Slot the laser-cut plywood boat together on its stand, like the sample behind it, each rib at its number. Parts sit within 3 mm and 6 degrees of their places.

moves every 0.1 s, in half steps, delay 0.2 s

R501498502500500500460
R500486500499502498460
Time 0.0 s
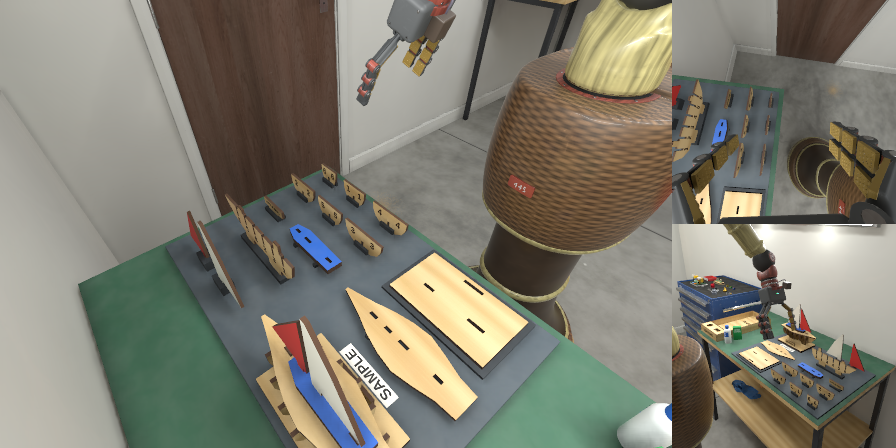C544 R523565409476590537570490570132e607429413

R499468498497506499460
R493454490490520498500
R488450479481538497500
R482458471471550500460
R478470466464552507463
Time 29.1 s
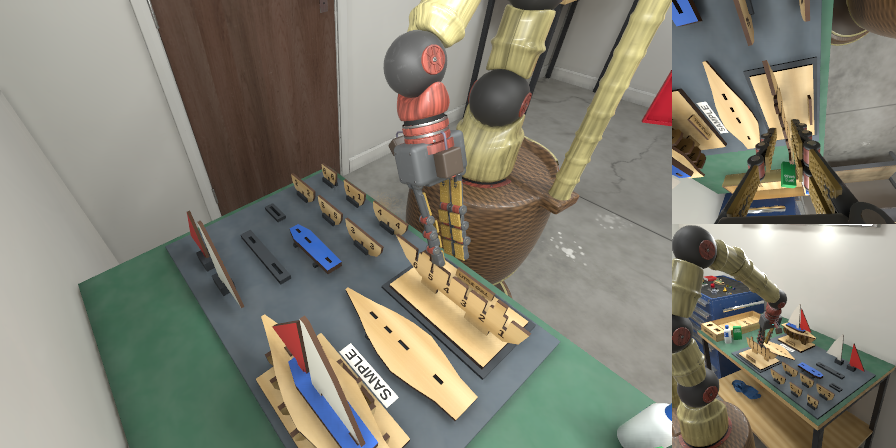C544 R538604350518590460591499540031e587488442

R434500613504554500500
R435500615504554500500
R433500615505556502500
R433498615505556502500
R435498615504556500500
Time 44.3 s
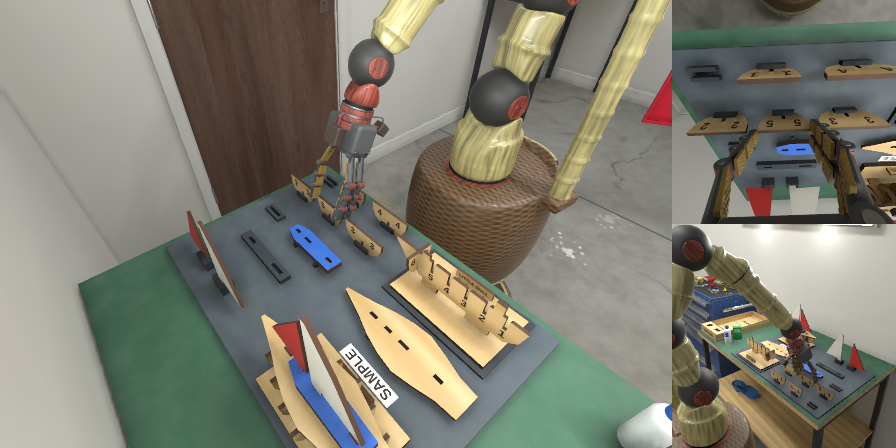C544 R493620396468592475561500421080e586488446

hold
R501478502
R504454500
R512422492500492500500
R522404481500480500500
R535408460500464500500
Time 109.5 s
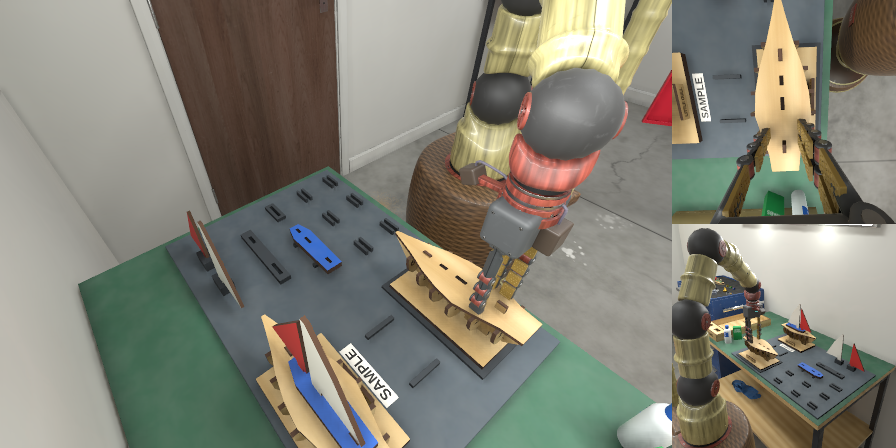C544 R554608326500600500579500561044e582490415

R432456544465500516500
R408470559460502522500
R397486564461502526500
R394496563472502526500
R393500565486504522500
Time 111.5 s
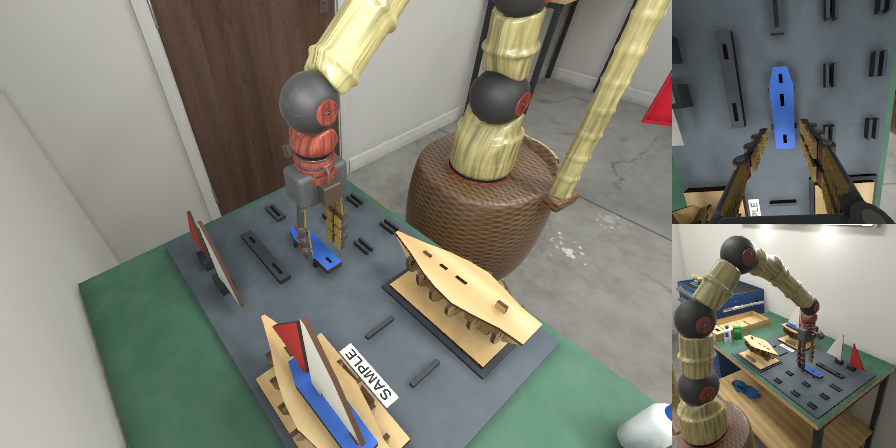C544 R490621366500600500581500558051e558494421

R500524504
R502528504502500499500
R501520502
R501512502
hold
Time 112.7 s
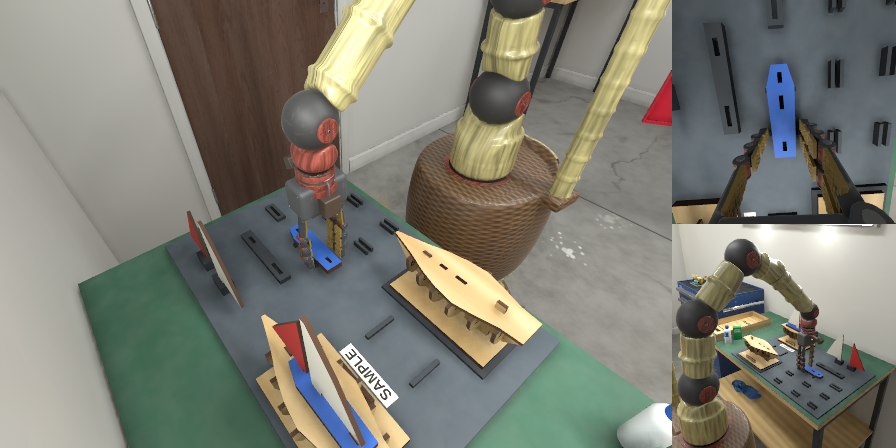C544 R490627366500600501581499558046e556496419

hold
hold
hold
hold
hold
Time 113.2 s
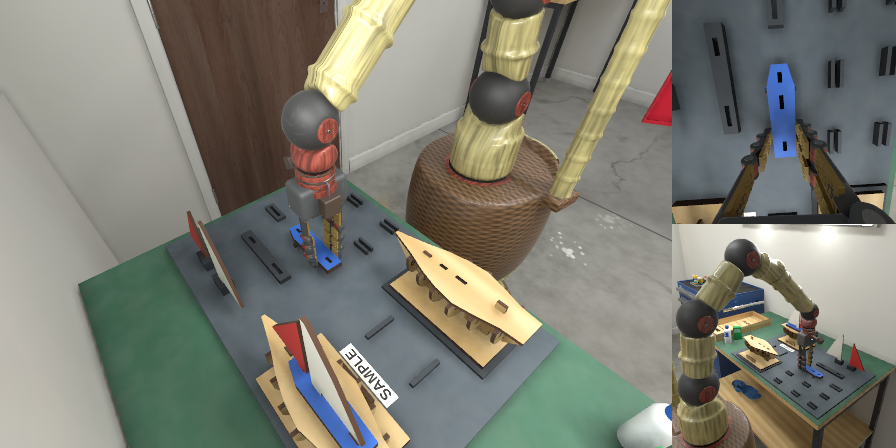C544 R490627366500600501581500558035e556496419

hold
R501476502
R504452498
R514420492
R528404485
R550400471
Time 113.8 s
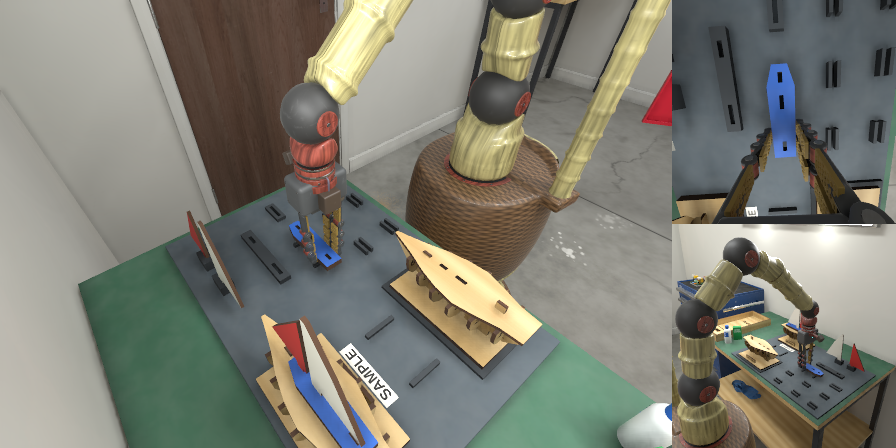C544 R491621365500600501581500558035e559494421

R573414456
R591438444
R599458438
R606476437
R607486436
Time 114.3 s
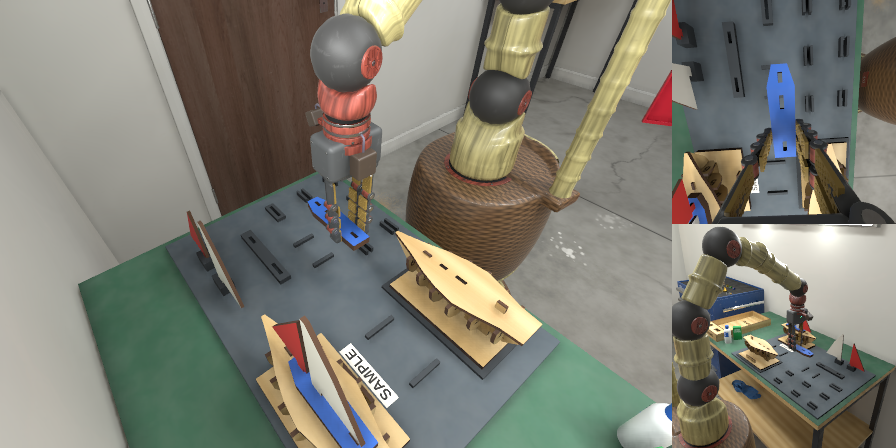C544 R508601355499600501581500558035e572488425

R609492436
R608496434
R608498434
R606500437
R594500445
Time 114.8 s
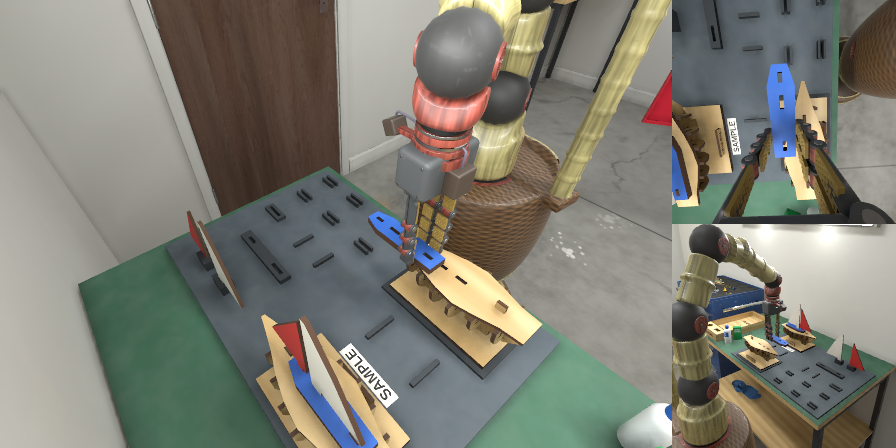C544 R535598338499600502581500558035e580488421

R576504455498500496500
R549512472
R525518487
R510512498
hold
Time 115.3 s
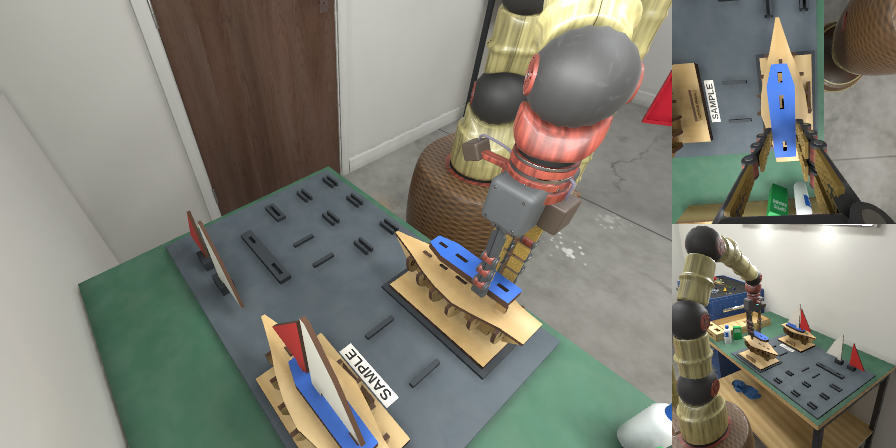C544 R554600326500600501581499558035e582489416

hold
hold
R500504500500498500500
R500510500
R501512502
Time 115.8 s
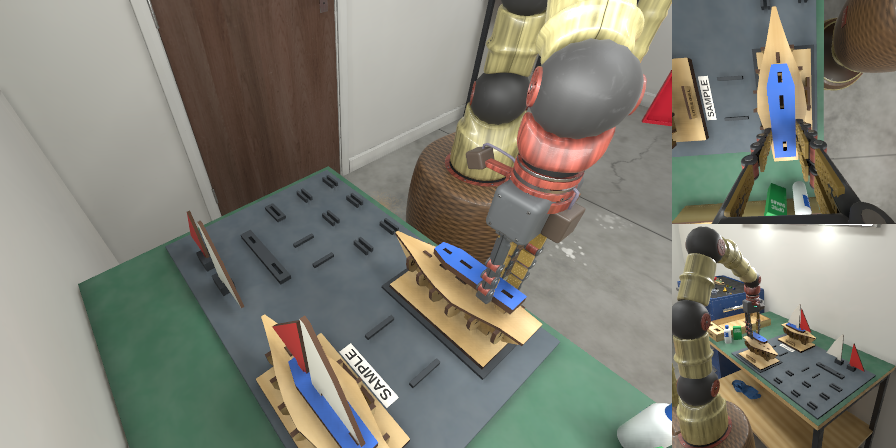C544 R554602325501600501581499558035e582489415

R500508504
R502506504
R501502502
hold
R501500502
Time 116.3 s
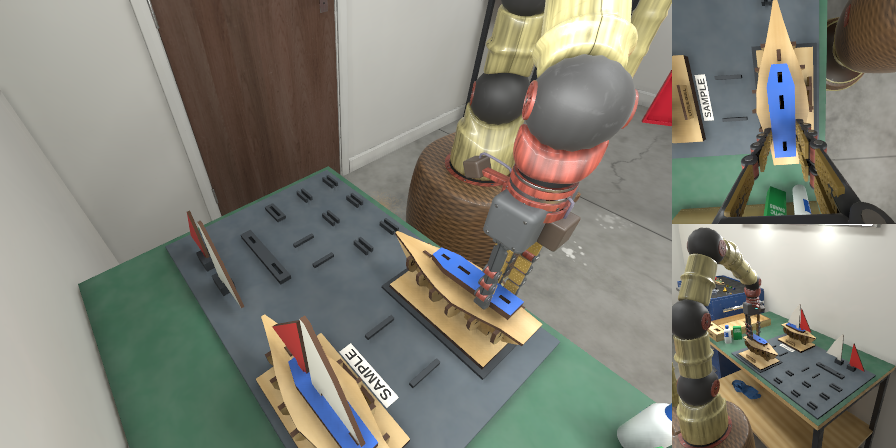C544 R554605325501600501581499559035e582490414

hold
hold
R502504504
R502510504
R502512504499500503500
R502512504
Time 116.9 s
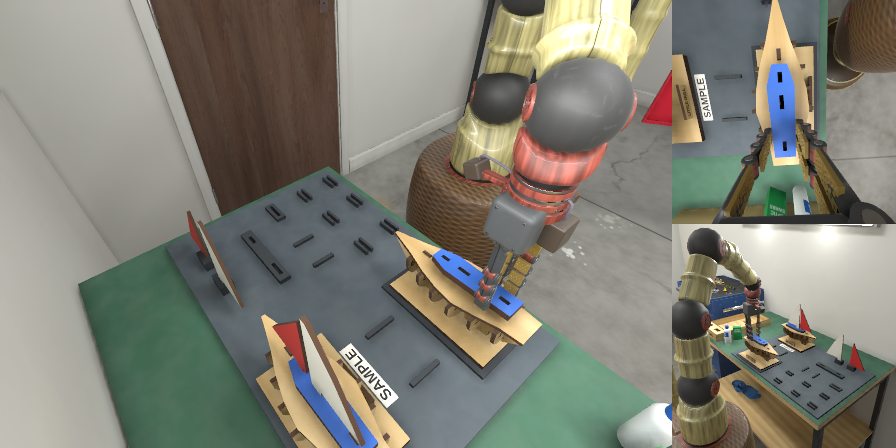C544 R554606325501600501581499559035e582490414

R502510504
R502508504
R500502504
R499498503
hold
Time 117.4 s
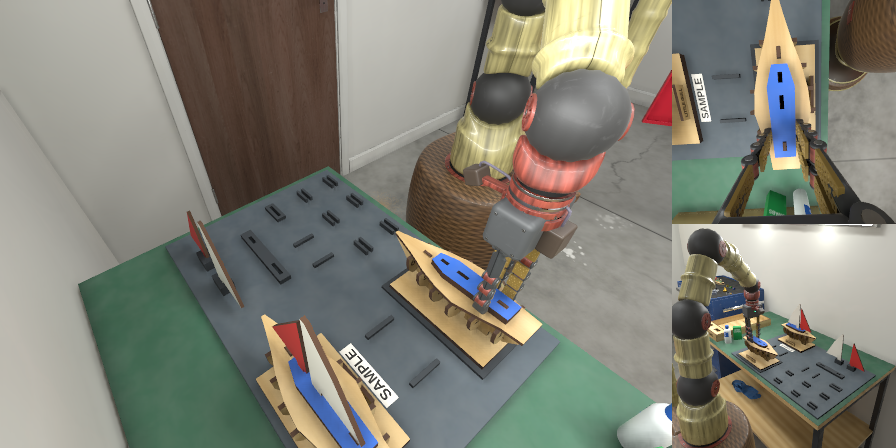C544 R554608325500600501581500559035e582490413

hold
R502498504500500500513
hold
hold
hold
hold
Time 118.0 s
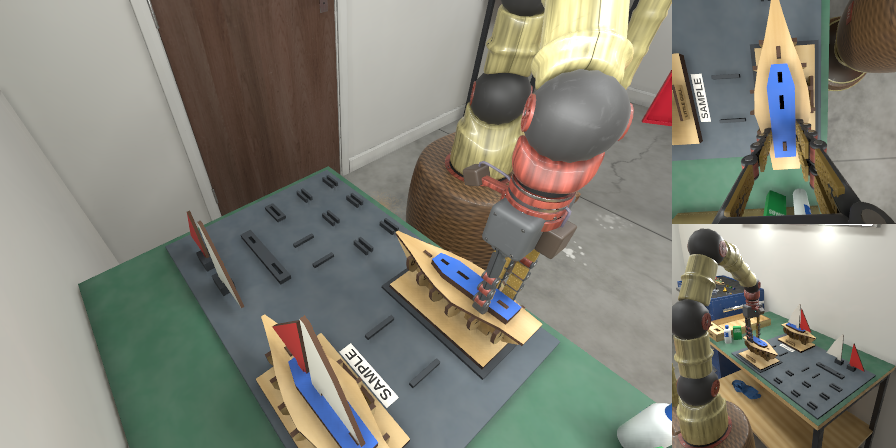C544 R554608325500600501581500559035e582490413

hold
hold
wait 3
R499478503500500500490
R496456502498500501490
R486424504494500501474
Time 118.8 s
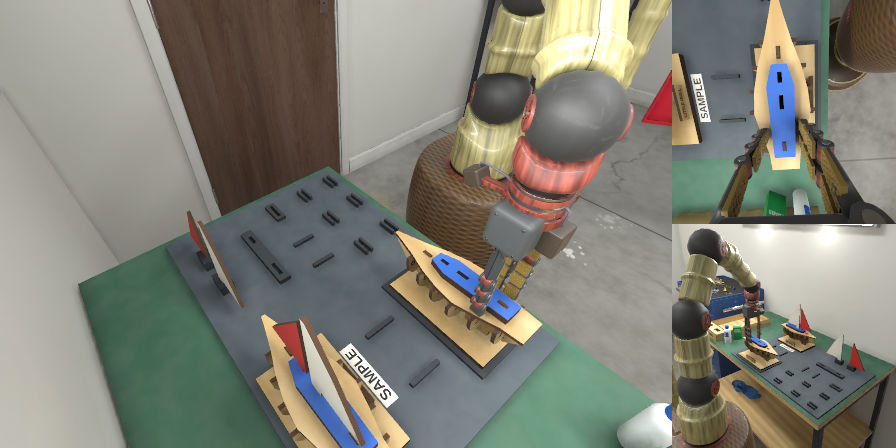C544 R555608325500600501581499559048e582490414

R471406509487500501500
R443406515477500504500
R417422520472498506500
R397446524470498507500
R387464522472498506500
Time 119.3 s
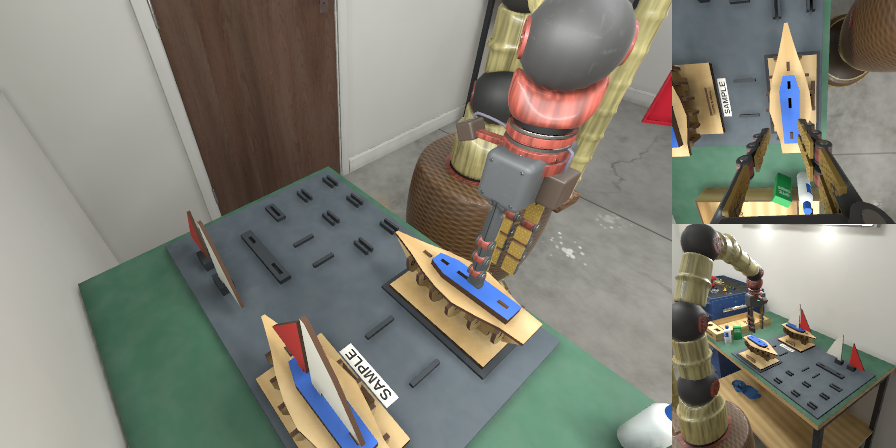C544 R543587328498599486580510559033e584485428

R384480524478498505500
R383490526484498503500
R383496528489498500500
R382498529495498498500
R383498528499498494500
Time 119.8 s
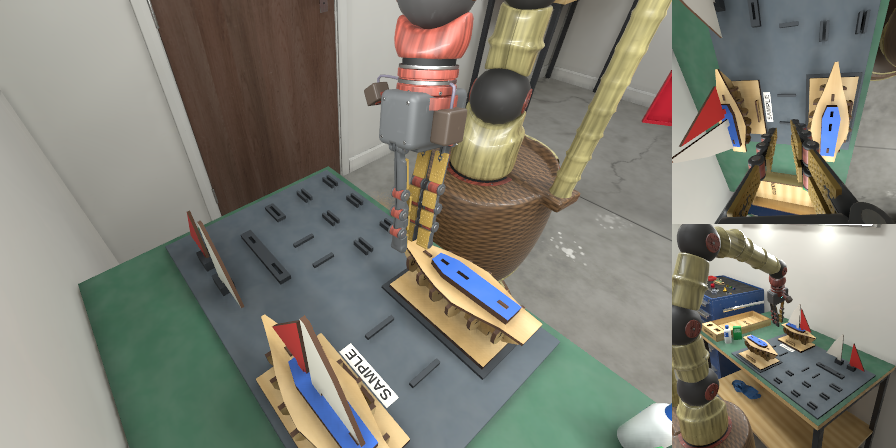C544 R516582333496595469579522557022e579485433

R383498528501498488500
R384498530504498485500
R382498531503498483500
R384498530503498481500
R386498529503500481500
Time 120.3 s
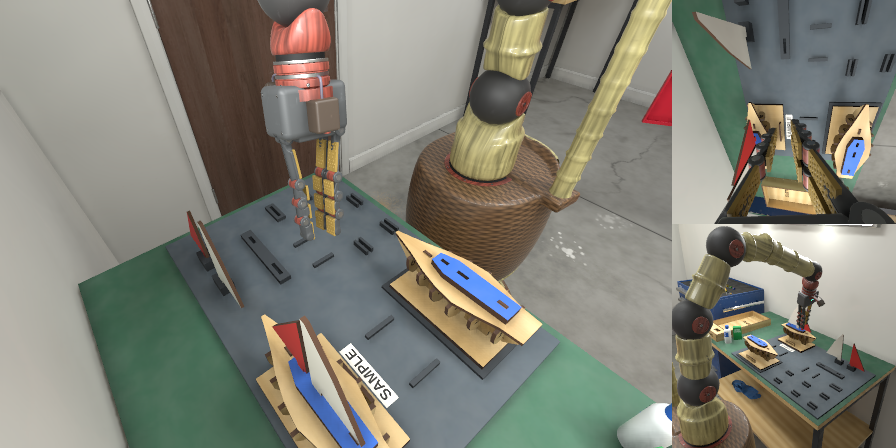C544 R482582341508595469579512560022e558491423

R388498528501500482500
R391498527498500486500
R403500524495500489500
R423500519494500492500
R449504514
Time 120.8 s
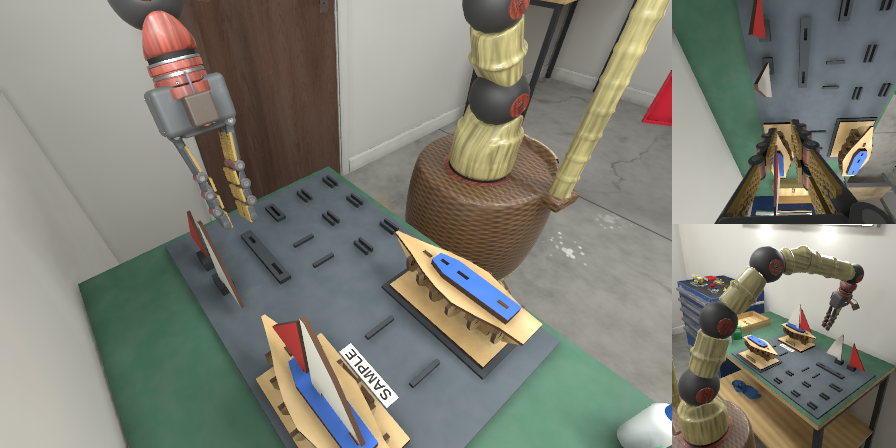C544 R456582347522593470580501561022e531506417

R473508508497500499500
R490506502
hold
hold
hold
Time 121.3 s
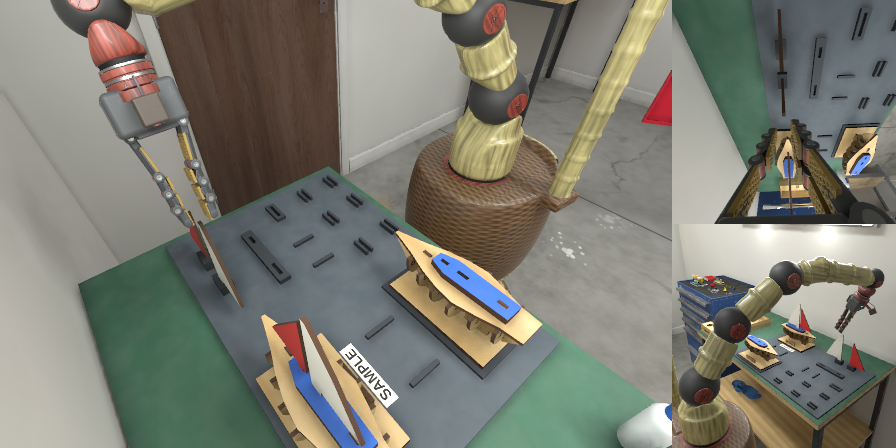C544 R446584350525591467579500561022e523511417

hold
hold
R503496501
R504496500
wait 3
R502508504
